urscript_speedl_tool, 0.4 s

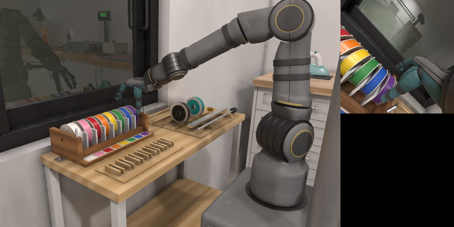R -131 242 865, -31 93 21, -76 -37 53, 80, tips 13 -7 104, 17 85 106, 3 86 105. Base. Camera 322, 1 30 95, 100 -2 0

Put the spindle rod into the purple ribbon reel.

speedl(in_tool([0.000, 0.017, -0.042, 0.00, 0.00, 0.00]), a=5)
rq_move(1)
set_thumb([0.000, 0.000, 0.000])
set_index([0.000, 0.000, 0.000])
set_middle([0.002, 0.001, 0.000])
set_base([0.000, 0.000, 0.000])
